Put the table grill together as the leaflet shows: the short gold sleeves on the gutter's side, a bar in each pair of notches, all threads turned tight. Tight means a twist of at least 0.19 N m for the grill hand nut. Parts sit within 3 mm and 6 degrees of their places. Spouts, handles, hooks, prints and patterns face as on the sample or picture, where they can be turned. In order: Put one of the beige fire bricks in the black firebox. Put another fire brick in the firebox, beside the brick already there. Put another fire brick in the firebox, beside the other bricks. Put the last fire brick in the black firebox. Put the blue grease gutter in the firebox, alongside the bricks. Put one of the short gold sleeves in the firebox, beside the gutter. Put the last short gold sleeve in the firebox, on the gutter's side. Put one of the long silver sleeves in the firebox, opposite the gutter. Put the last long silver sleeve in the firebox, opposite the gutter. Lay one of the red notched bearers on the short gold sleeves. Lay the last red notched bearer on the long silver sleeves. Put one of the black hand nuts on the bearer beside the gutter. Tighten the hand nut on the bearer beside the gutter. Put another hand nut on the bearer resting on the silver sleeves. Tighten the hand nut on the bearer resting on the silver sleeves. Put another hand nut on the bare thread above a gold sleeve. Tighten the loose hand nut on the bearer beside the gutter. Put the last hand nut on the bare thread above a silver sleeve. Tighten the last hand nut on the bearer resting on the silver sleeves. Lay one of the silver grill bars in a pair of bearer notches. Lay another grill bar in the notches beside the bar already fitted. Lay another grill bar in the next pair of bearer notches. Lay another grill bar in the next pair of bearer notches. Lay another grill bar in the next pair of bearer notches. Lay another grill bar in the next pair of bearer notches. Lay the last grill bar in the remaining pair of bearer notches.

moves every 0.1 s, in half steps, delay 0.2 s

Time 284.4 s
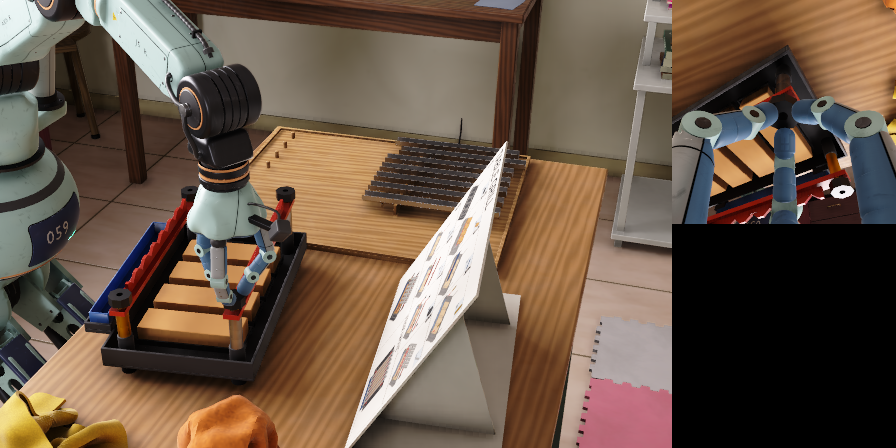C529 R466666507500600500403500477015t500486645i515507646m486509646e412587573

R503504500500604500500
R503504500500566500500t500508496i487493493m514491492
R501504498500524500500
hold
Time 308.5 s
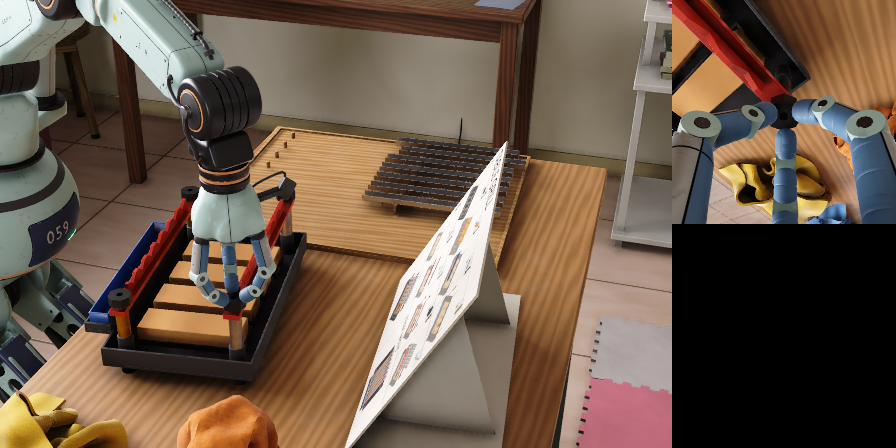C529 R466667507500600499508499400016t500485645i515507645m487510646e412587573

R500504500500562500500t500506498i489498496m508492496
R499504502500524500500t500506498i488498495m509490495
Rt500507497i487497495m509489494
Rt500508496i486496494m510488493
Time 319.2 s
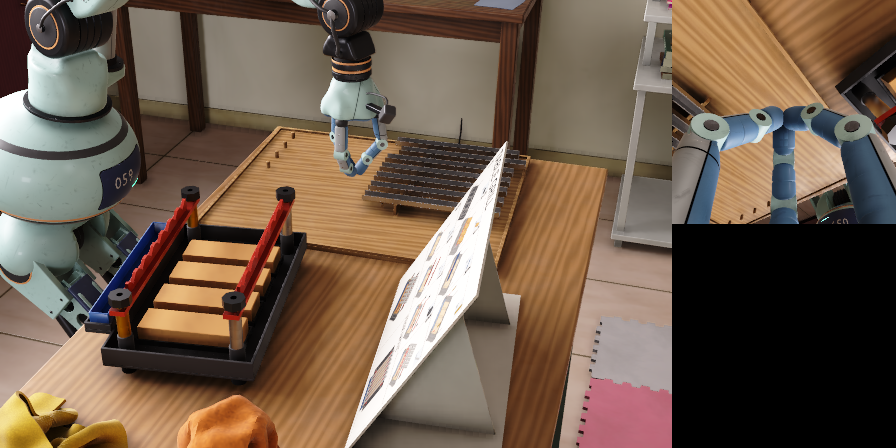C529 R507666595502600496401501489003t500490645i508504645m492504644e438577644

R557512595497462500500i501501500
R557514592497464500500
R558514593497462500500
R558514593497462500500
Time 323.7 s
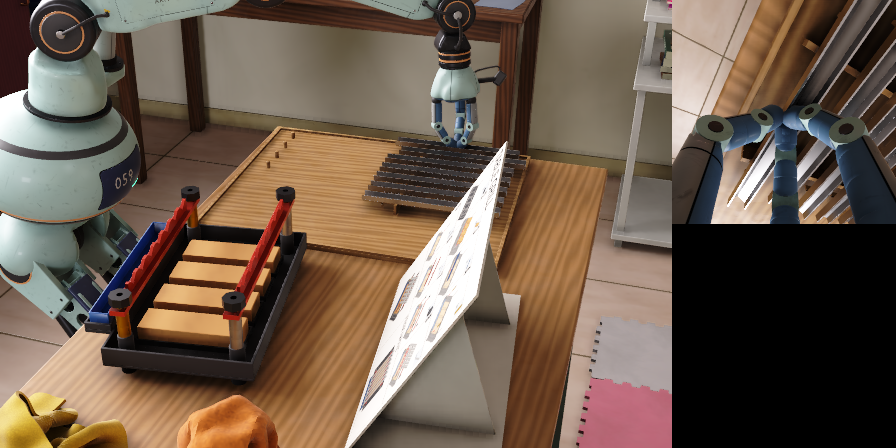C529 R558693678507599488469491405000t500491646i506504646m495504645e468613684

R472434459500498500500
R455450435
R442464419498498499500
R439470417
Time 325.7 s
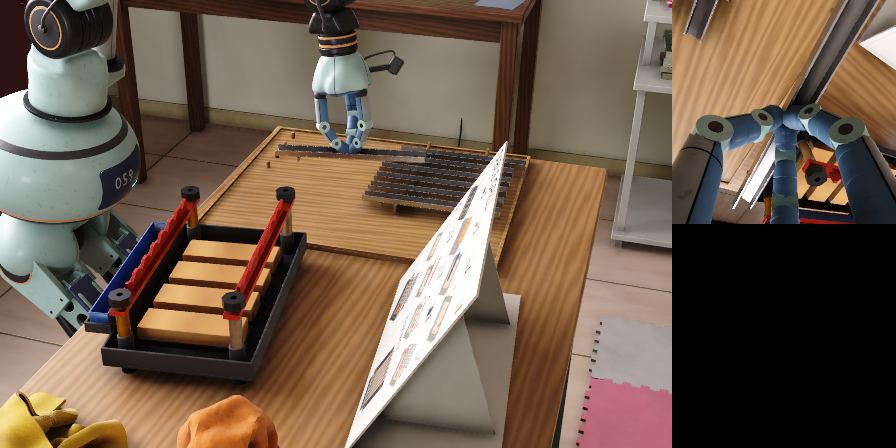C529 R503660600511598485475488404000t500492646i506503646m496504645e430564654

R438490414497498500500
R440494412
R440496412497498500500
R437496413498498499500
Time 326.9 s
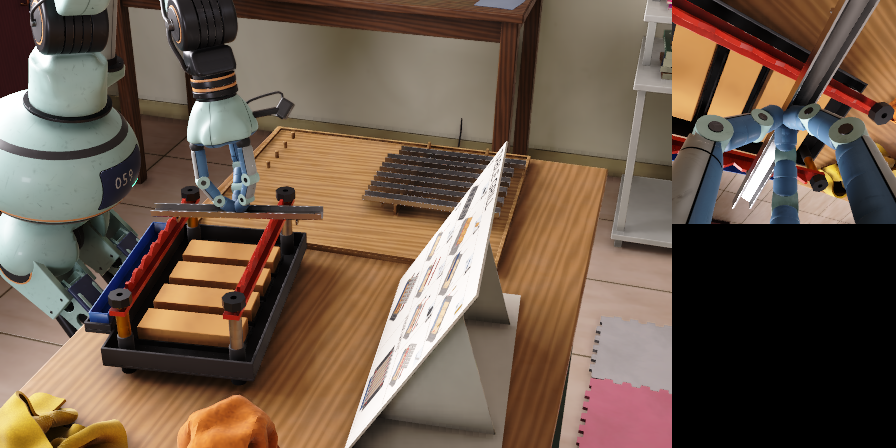C529 R463656543514598483479486403000t500492646i506503646m495504645e416571628

R454510437
R472522462
R488522483
R497510495
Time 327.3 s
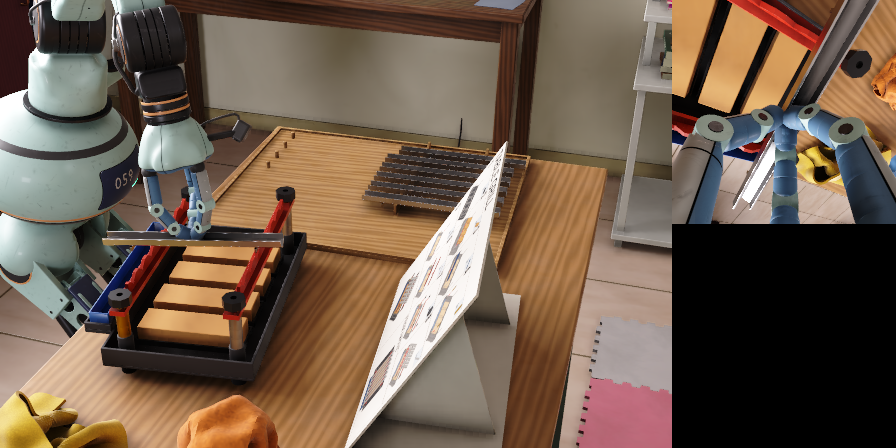C529 R451657526515597483480486403000t500492646i506503646m495504645e412580617

hold
hold
R500512500496504499500
R500526500491508498500
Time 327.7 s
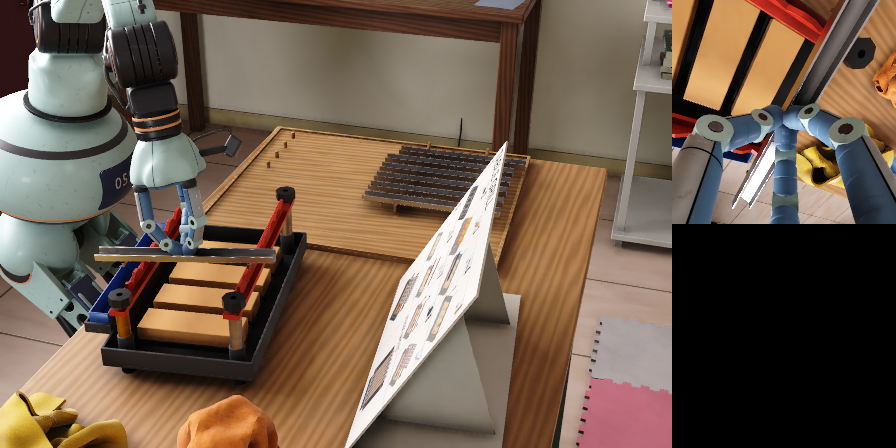C529 R449660523515597482480485403000t500491646i506503646m495504645e411583615

R502528501494508498500
R502522501496504499500
R500520500
R499516502
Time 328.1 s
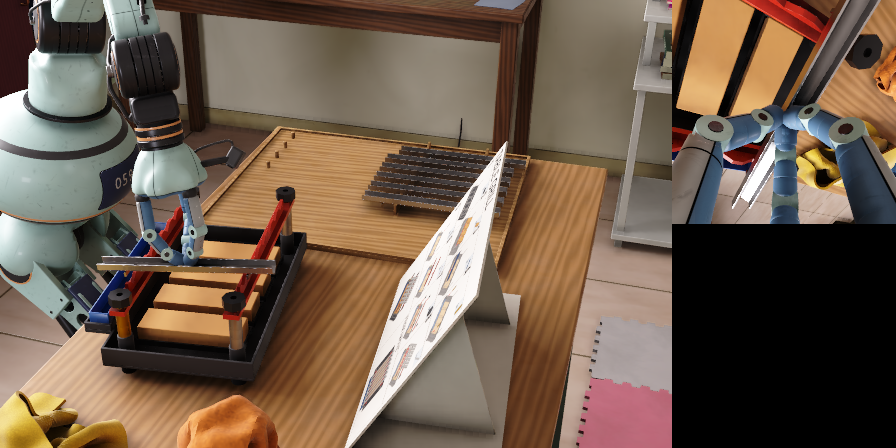C529 R449665523515596478476482405000t500491646i506503646m495504645e412582616

R499508502
hold
R500498500
hold
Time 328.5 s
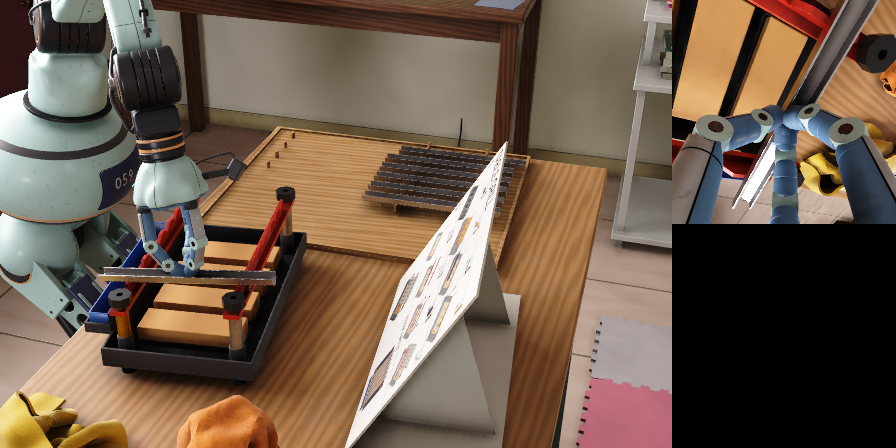C529 R449668523515596477475481405000t500491646i506503646m495504645e412582616

hold
R500496500t500517490i479488484m519488485
Rt500508496i490494494m509494494
Rt500499500i501500500m499500500
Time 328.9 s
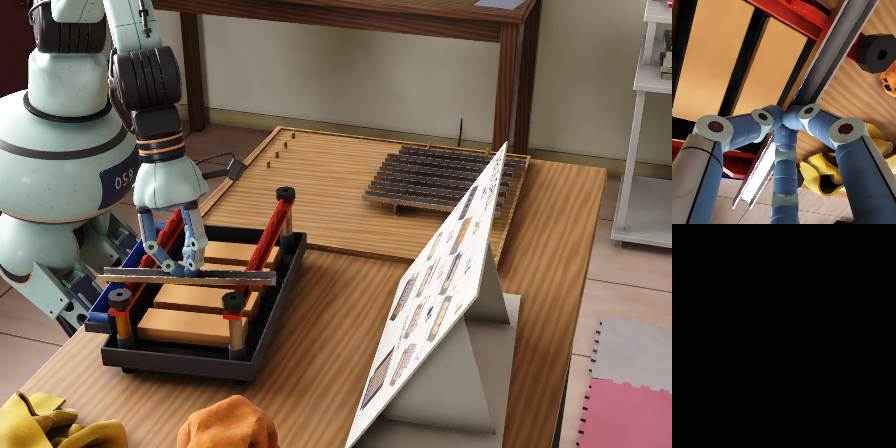C529 R449668523515596477475481405000t500491646i506503646m495504645e412582616

Rt500497500i502501500m498501500
Rt500496500i503502500m497502500
Rt500498499
Ri503502500m497501500
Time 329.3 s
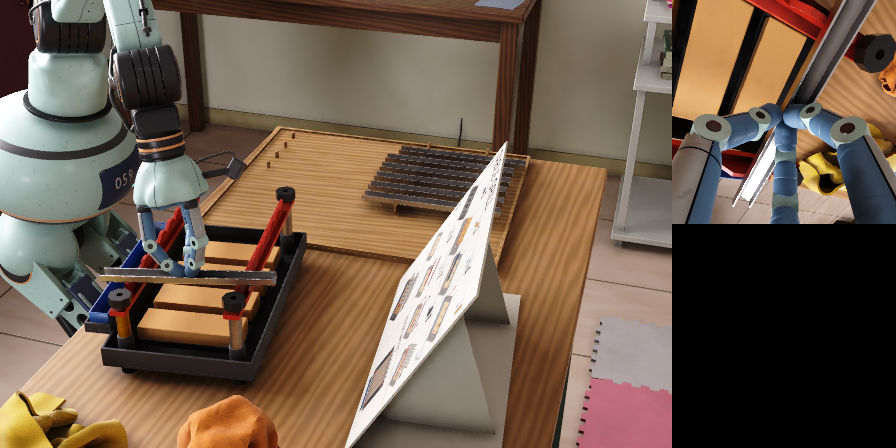C529 R449668523515596477475481405003t500489647i508504647m494505646e412582616

R500498500m497501500
R500486500t500500501i502501500m497500501
R503468503t500499501
R510452513
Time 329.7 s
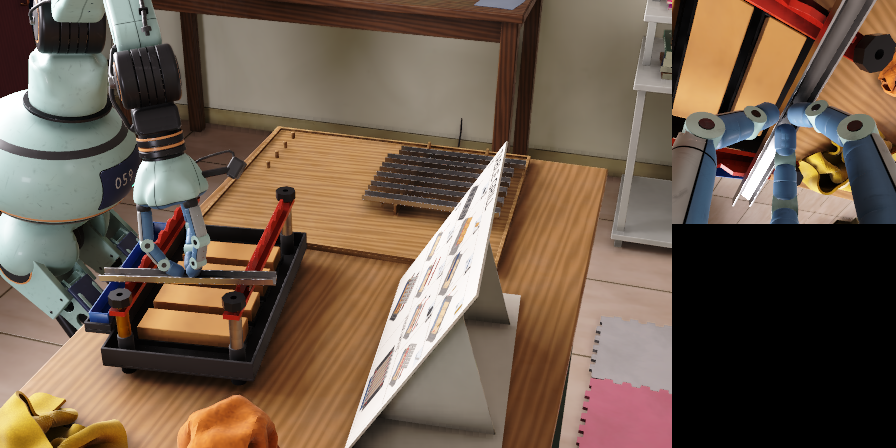C529 R449667523515596477475481405009t500487646i511506646m490507646e412582616

R521444528m499500500
R541466554503502500500
R558494575
R566508584
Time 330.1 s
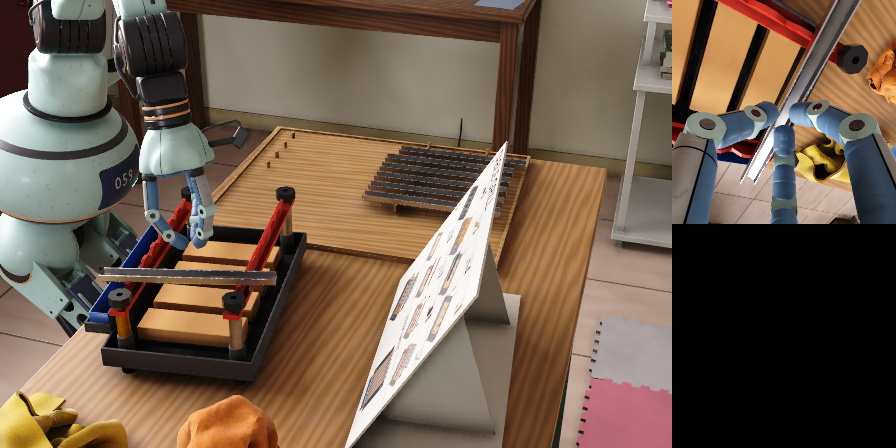C529 R452658526515596477475481405011t500486647i511507646m489507647e412578619

R564510586502500501500
R566512587504500501500
R566512584
R567510585503502500500
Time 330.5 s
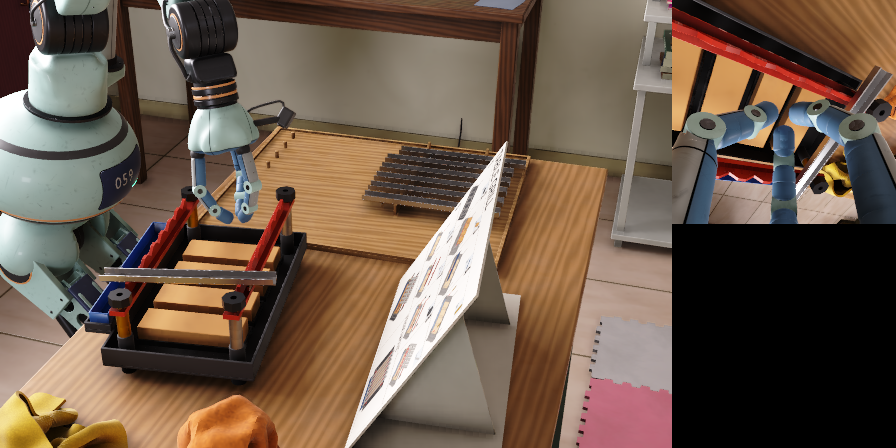C529 R466659546514597478474482405011t500486647i511507646m488507647e417570630

R566510587
R564512583
R566514584504500501500
R566514587
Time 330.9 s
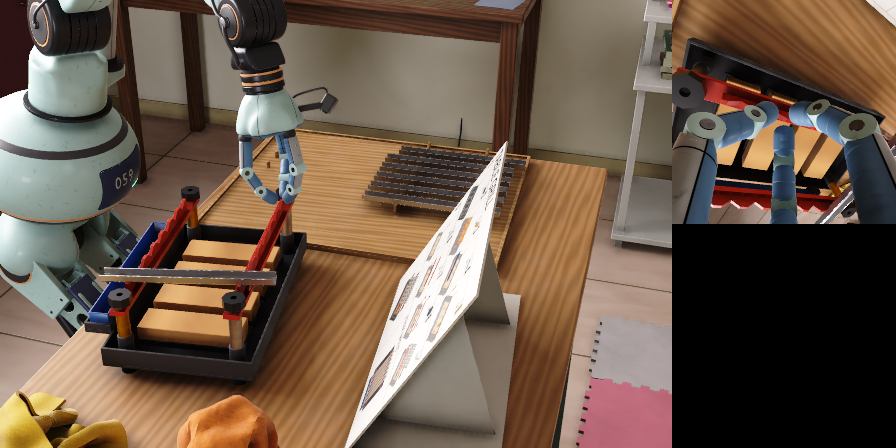C529 R479661562514597479473483405011t500486647i511507646m488507647e422567639

R566514587503502500500
R566514587
R566514584503500500500
R566514584503500500500
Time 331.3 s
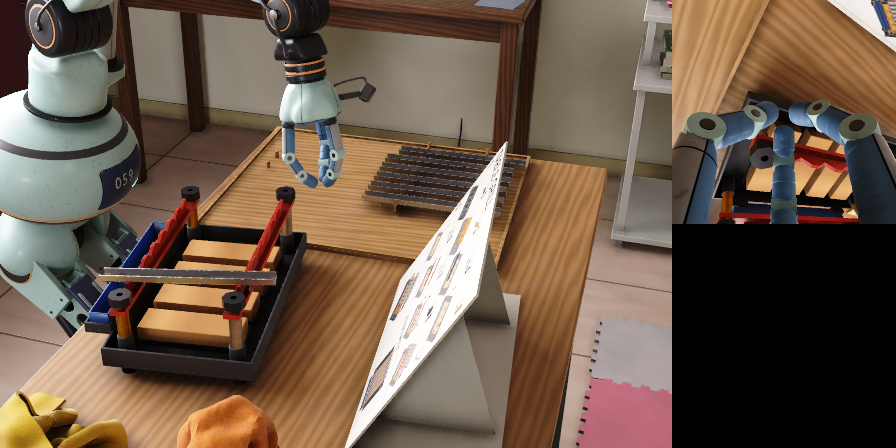C529 R495664583513597481472485405011t500486647i511507646m488507647e428566646

R566514584503502500500
R564514586
R566514584503500500500
R564514583503500500500
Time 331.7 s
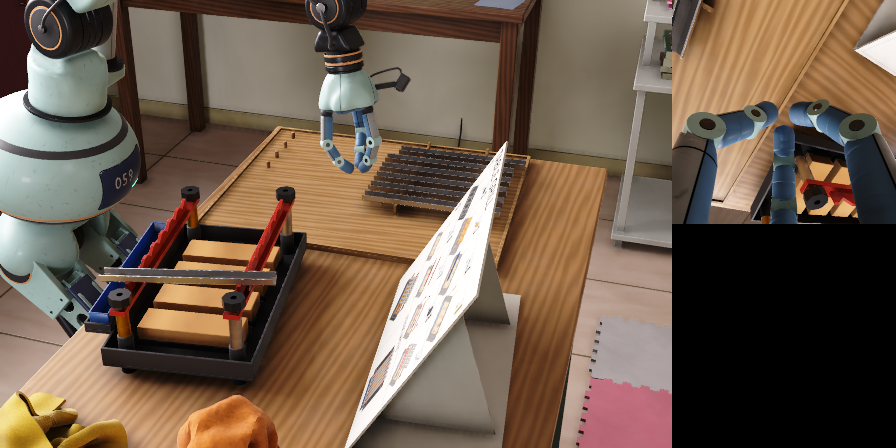C529 R507667600513598482472486405011t500486647i512507646m488507647e434568653

R563514584
R567514585503502500500
R567514585
R566514584503500500500
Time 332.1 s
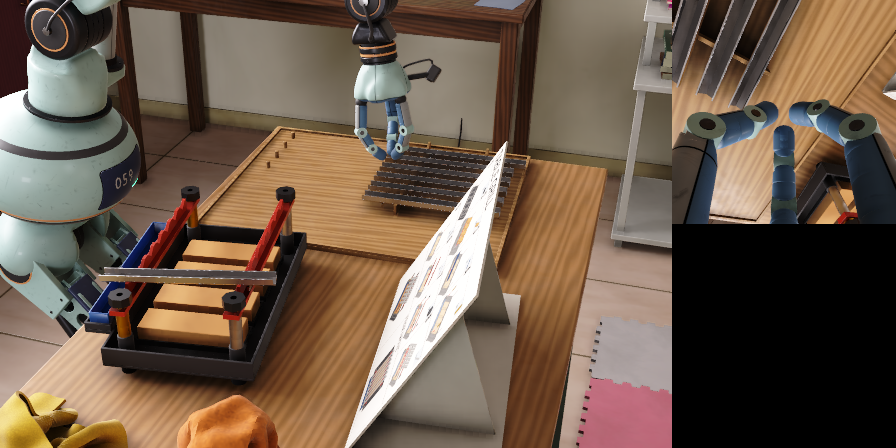C529 R521670618512598483471487405011t500486647i511507646m488507647e441572659

R564514586503500500500
R563514584
R566514584503500500500
R566514584503502500500
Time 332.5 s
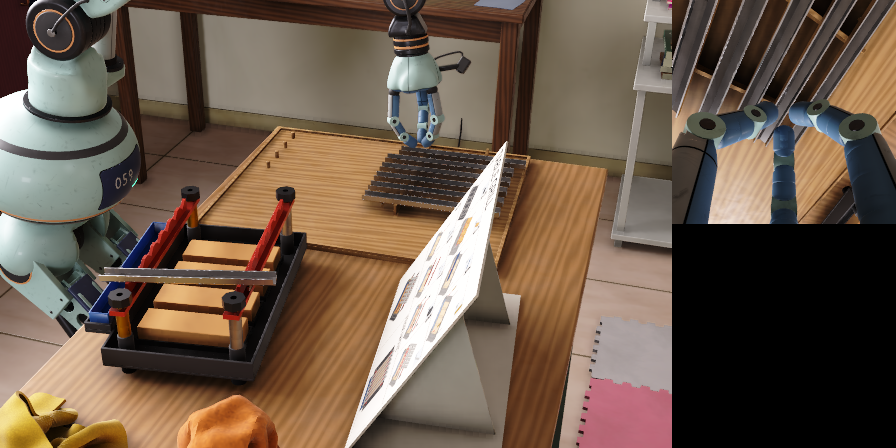C529 R537673639512598485470489405011t500486647i512507646m488507647e450579665

R564516583
R563518582503500500500
R556522574
R538528549
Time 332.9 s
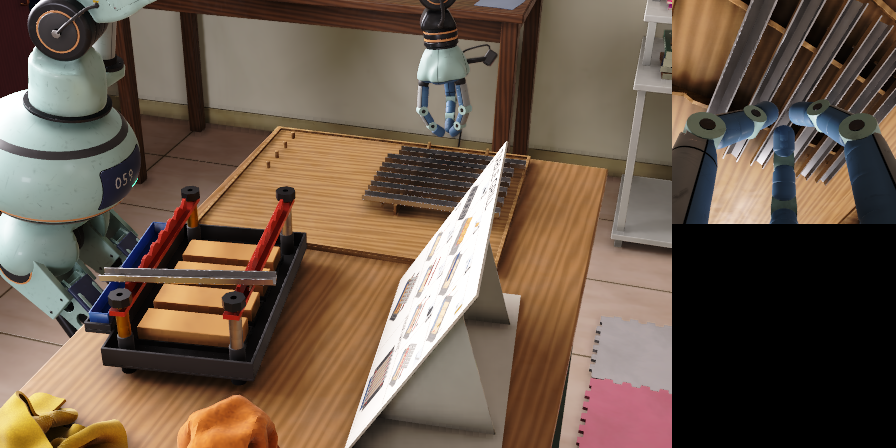C529 R550676655511598486470490405011t500486647i512507646m488507647e460592673

R520530524
R508520509
hold
hold
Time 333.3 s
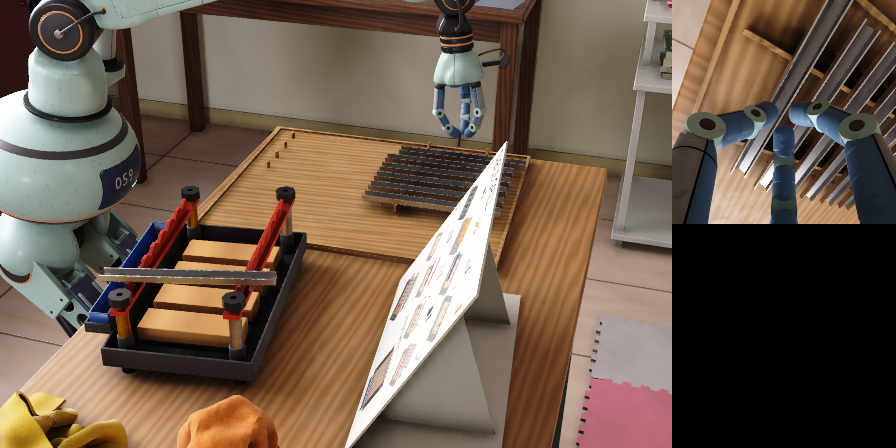C529 R559682667511599487470491405011t500486647i512507646m488507647e466606679

hold
hold
R500516500
R500534500
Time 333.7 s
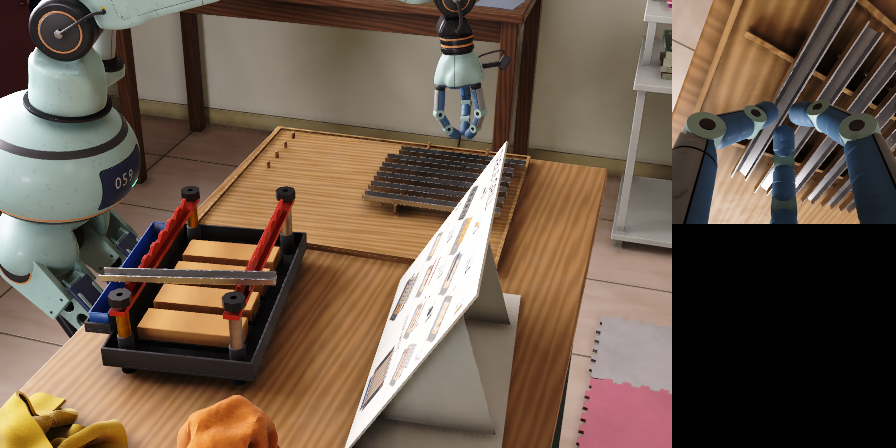C529 R559682667511599487470491405011t500486647i512507646m488507647e466606679

R500542500
R500538500500502500500
R500532500
R500526500
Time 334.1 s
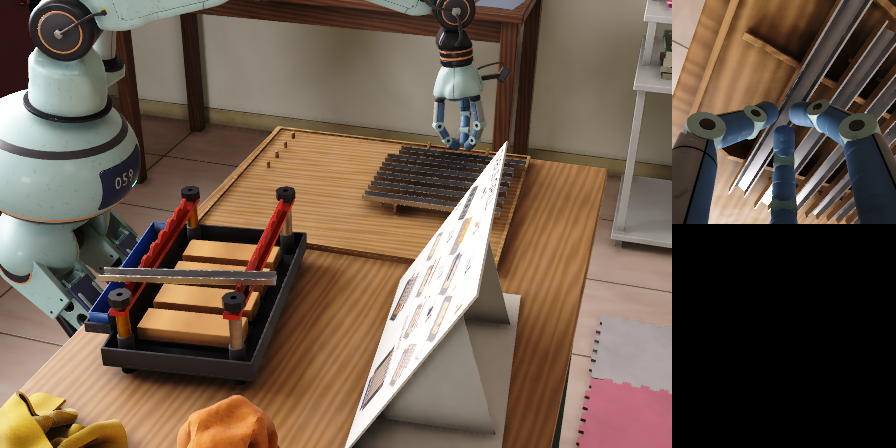C529 R559688667511599487470491405011t500486647i512507646m488507647e467609679

hold
R500504500
hold
Rm498501501
R501504498t500505500i496498500m502498501
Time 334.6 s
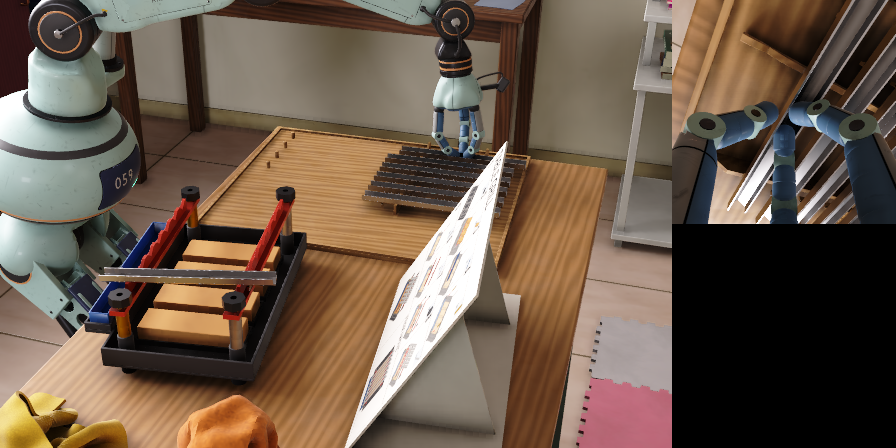C529 R559693667511599487469491405010t500486647i512507646m489507646e468611679

hold
Rt500505500i496497500m503498501
Rt500501499i496497500m504497500
Rt500500499i500499500m504497500
Rm505496499
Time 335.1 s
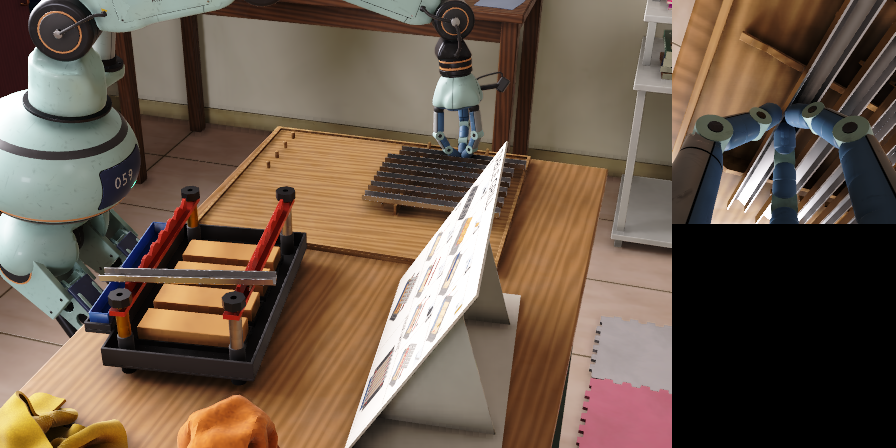C529 R558693667511599487469491405004t500489647i508505647m491506647e468611679

Rt500507497i493496496m504496497
Rt500514493i484491490m511491491
Rt500520489i476487482m520486483
Rt500520489i476486482m521486483
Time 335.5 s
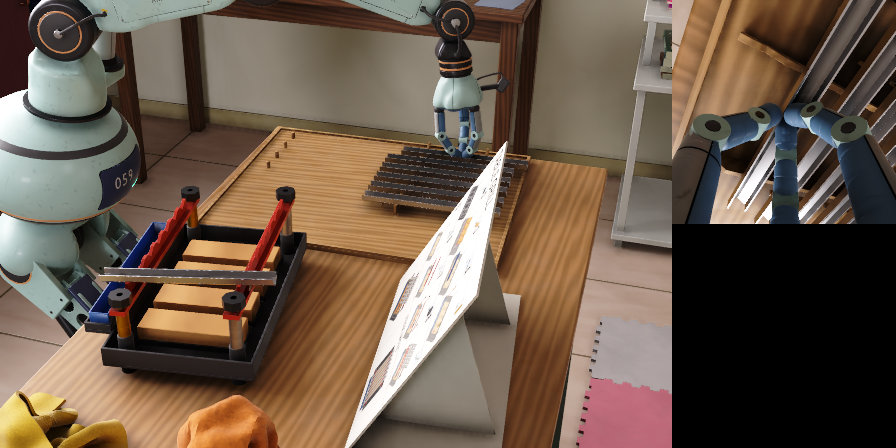C529 R559693667511599487469491405002t500489647i508504647m495505647e468611679

R500500500
R500486500
R497468497
R489444486i477487482m520487484
R476430470500498500500
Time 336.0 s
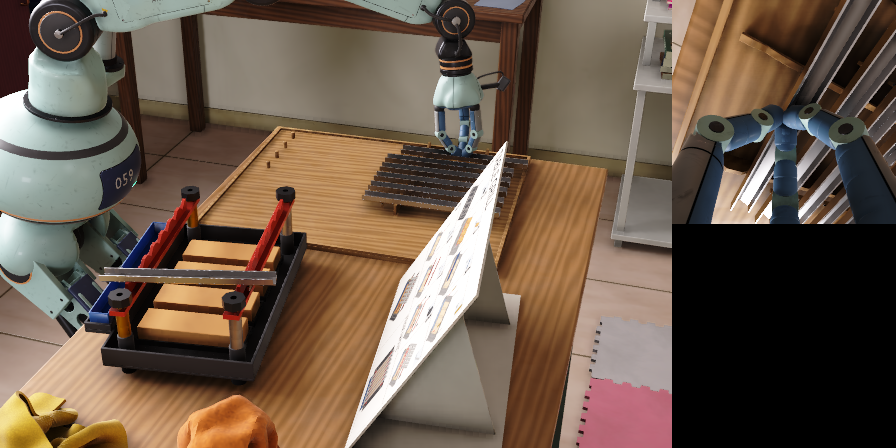C529 R559692667511599487469491405000t500491646i506503646m496504645e467611679

R456438446
R440456425498498499500
R433468417
R432468416498498499500
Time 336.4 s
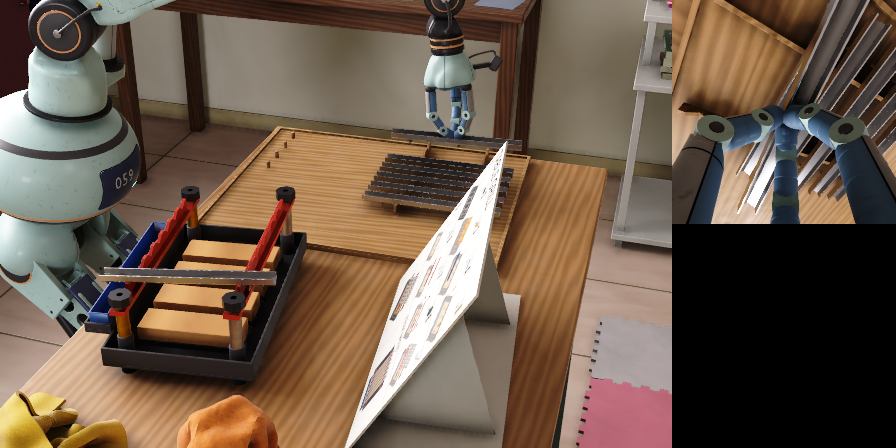C529 R552680658511598487470491405000t500492646i506503646m496505645e462597675

R433470417
R432470416497498500500
R432470416
R432470416499498502500
